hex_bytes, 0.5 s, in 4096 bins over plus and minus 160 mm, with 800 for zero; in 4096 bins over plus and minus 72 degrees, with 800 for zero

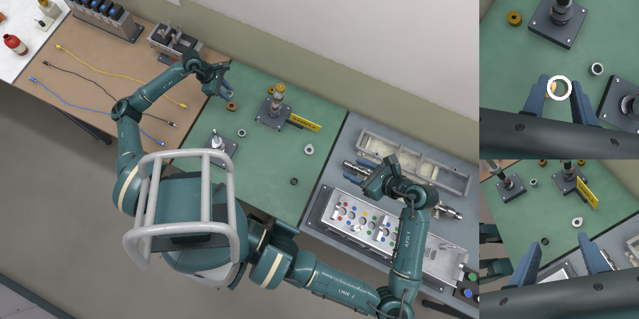R 353 876 216, -48 72 51, 73 -1 69, 52. L -40 1019 551, 56 82 -13, -22 0 -98, 31. Base. Camera 1162, 0 96 27, 100 0 0

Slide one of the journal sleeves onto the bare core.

8008008008008008008828D1C3F4937637FD8EFC69800800800
